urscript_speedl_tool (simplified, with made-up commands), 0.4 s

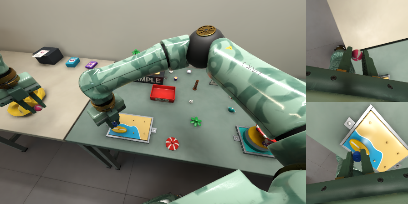R -155 424 243, -1 100 0, 72 1 70, 17. L -435 360 276, 1 100 -1, 62 0 79, 23. Base. Head -20 50. Camera 496, 0 77 64, 100 0 0

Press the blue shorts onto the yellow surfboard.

right: speedl(in_tool([-0.001, 0.001, 0.010, -0.01, -0.01, -0.01]), a=5)
right: rq_move(254)
left: speedl(in_tool([0.000, 0.000, 0.000, 0.00, 0.00, 0.00]), a=5)
left: rq_move(252)
set_base([0.000, 0.000, 0.000])
set_head([0.00, 0.00])
